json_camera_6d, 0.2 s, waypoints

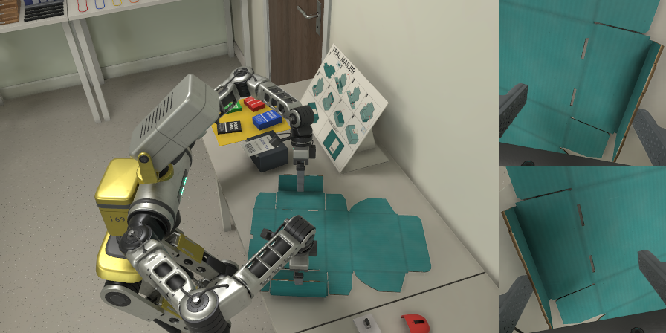R 134 253 1324, 9 49 87, 7 -87 48, 110. L 162 40 1555, 3 91 41, 10 -41 91, 110. Base. Camera 1187, -6 -74 -67
{"right": {"position": [0.134, 0.253, 1.324], "rotation": [-0.994, -0.016, 0.108, 0.067, -0.874, 0.482], "gripper": 0.110}, "left": {"position": [0.162, 0.040, 1.555], "rotation": [-0.994, -0.013, 0.106, 0.102, -0.407, 0.908], "gripper": 0.110}, "base": [0.000, 0.000, 0.000]}

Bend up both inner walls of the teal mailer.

{"right": {"position": [0.132, 0.269, 1.308], "rotation": [-0.994, -0.015, 0.108, 0.073, -0.827, 0.558], "gripper": 0.110}, "left": {"position": [0.164, 0.025, 1.573], "rotation": [-0.994, -0.014, 0.105, 0.099, -0.488, 0.867], "gripper": 0.110}, "base": [0.001, 0.000, 0.000]}
